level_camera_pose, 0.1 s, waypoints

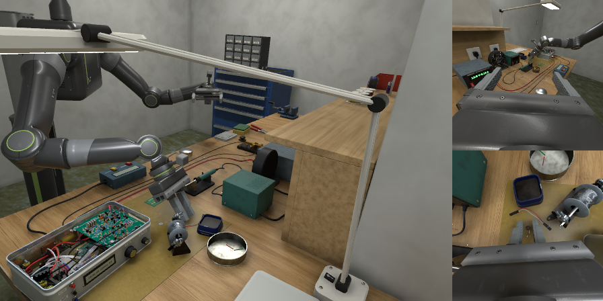R -80 461 647, 51 83 -23, -42 0 -91, 20. L -68 270 1236, 3 7 -100, -100 4 -3, 110. Camera 478, 2 38 93, 100 -6 0
R480615412551583477458500409020 L483568559503507400400504497110

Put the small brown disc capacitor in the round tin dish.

R480616412550583476457500410008 L483567559503507400400504497110
